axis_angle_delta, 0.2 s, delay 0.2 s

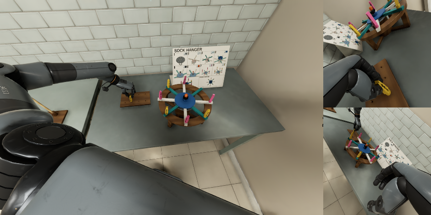R 421 -419 1152, 1 0 -100, 62 79 0, 38, tips 17 20 124, 26 74 124, 6 74 124, -13 40 67. L 516 402 880, -1 2 -100, -54 84 2, 0, tips 14 -38 123, 24 -58 126, 6 -48 121, -13 -40 59. Base. Camera 119 25 1445, 55 20 -81, 35 -94 0

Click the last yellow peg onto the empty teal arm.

right position: 0.0 0.0 0.0; gripper: 3.8; thumb: 0.0 -0.1 0.0; index: 0.0 0.0 0.0; middle: 0.0 0.0 0.0; ring: 0.0 0.0 0.0
left position: 0.4 -0.9 5.9; rotation: 0.05 -0.05 1.00 1.0; thumb: 0.6 -2.3 -1.0; index: -0.2 2.0 -0.8; middle: 0.0 0.5 -0.3; ring: 0.0 -0.1 -0.2
base: 0.0 0.0 0.0
